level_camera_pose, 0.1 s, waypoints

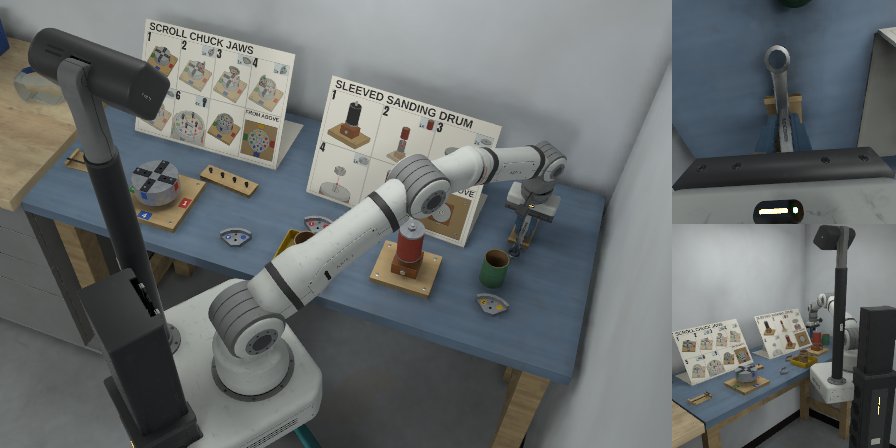R 467 1313 1146, 0 100 0, -89 0 45, 17. Base. Camera 2203, 1 75 66, 100 -1 0
R617828537500600500411500545017 B500500500

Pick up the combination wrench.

R617811537500600500411500545000
